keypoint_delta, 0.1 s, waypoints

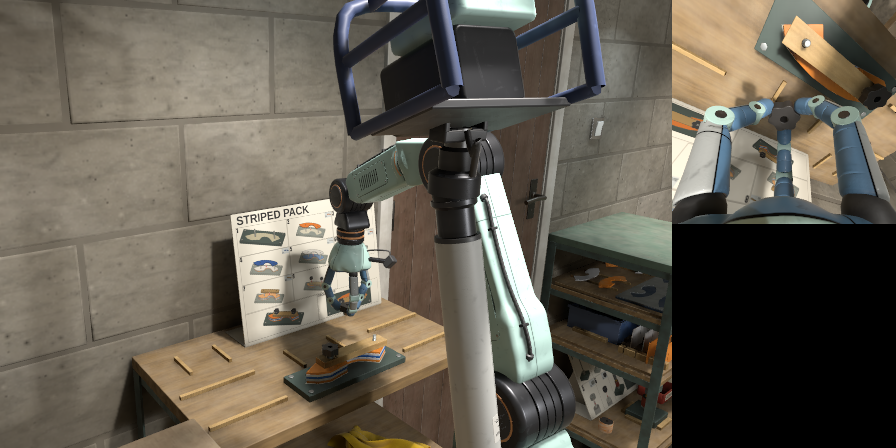R 39 520 1175, 0 100 -1, -75 0 -66, 28, tips 0 -22 146, 19 11 146, -20 12 146. Base. Camera 1480, 1 27 96, 100 -2 0

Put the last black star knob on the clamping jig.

R518502478478499499522499501t500520491i476487486m525485484 B500500500
